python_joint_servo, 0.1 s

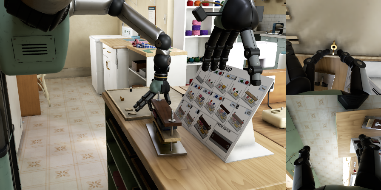R joints 150 56 -139 113 -83 29 46, 455 -371 343, 0 0 -100, 0 100 0, 126, tips 0 -75 145, 23 74 147, 0 74 147, -23 74 147. L joints 94 36 -126 90 -59 6 -41, 526 262 28, -7 1 -100, 99 -9 -7, 18, tips 0 19 145, 23 -102 129, 0 -17 147, -23 -102 129. Torso joints 814. Base. Camera 96 -875 461, 29 91 -28, 95 -30 0
right.servo_j([2.615, 0.972, -2.424, 1.975, -1.447, 0.503, 0.795])
right.gripper.move(0.126)
right.move_thumb(0.000, -0.075, 0.145)
right.move_index(0.023, 0.074, 0.147)
right.move_middle(0.000, 0.074, 0.147)
right.move_ring(-0.023, 0.074, 0.147)
left.servo_j([1.648, 0.628, -2.206, 1.571, -1.027, 0.113, -0.719])
left.gripper.move(0.018)
left.move_thumb(0.000, 0.019, 0.145)
left.move_index(0.023, -0.102, 0.129)
left.move_middle(0.000, -0.017, 0.147)
left.move_ring(-0.023, -0.102, 0.129)
torso.move(0.814)
base.move(0.000, 0.000, 0.000)

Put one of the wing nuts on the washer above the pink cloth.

left.servo_j([1.648, 0.627, -2.204, 1.573, -1.028, 0.113, -0.717])
left.gripper.move(0.017)
left.move_thumb(0.000, 0.017, 0.145)
left.move_middle(0.000, -0.015, 0.147)
left.move_ring(-0.023, -0.102, 0.130)
